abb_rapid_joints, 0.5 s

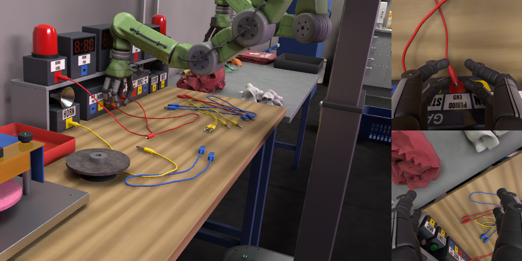R joints 29 -16 92 42 109 161 -70, 441 -400 189, 0 0 -100, -87 50 0, 126, tips 18 -74 147, 18 74 147, -18 74 147, -18 -74 147. L joints -5 26 13 67 133 130 43, 603 154 46, 5 0 -100, 8 100 0, 23, tips 18 20 147, 18 -20 146, -18 -19 146, -18 19 146. Torso joints 757. Base. Camera -148 1423 461, 32 -89 -32, -93 -37 9
T_ROB_R: MoveAbsJ [29.1,-16.1,91.6,41.6,108.8,160.5,-70.3], vmax, fine, tool0;
T_ROB_R: g_MoveTo 126.1;
T_ROB_R: Set_thumb [18.4,-73.8,146.7];
T_ROB_R: Set_index [18.4,73.7,146.7];
T_ROB_R: Set_middle [-18.4,73.7,146.7];
T_ROB_R: Set_ring [-18.4,-73.7,146.7];
T_ROB_L: MoveAbsJ [-4.8,25.8,13.5,67.4,132.8,130.1,43.0], vmax, fine, tool0;
T_ROB_L: g_MoveTo 23.2;
T_ROB_L: Set_thumb [18.4,19.7,146.5];
T_ROB_L: Set_index [18.4,-19.5,146.3];
T_ROB_L: Set_middle [-18.4,-19.1,146.3];
T_ROB_L: Set_ring [-18.4,19.2,146.0];
Set_torso [757.3];
Set_base [0.0,0.0,0.0];

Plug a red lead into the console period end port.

T_ROB_R: MoveAbsJ [29.3,-16.5,91.9,41.8,108.7,160.6,-70.4], vmax, fine, tool0;
T_ROB_R: Set_index [18.4,73.6,146.7];
T_ROB_L: MoveAbsJ [-7.5,21.5,13.1,74.6,131.8,127.5,64.3], vmax, fine, tool0;
T_ROB_L: g_MoveTo 24.8;
T_ROB_L: Set_thumb [18.4,20.6,146.5];
T_ROB_L: Set_index [18.4,-19.7,146.3];
T_ROB_L: Set_middle [-18.4,-20.2,146.2];
T_ROB_L: Set_ring [-18.4,20.9,146.0];
Set_base [-0.1,0.1,0.0];
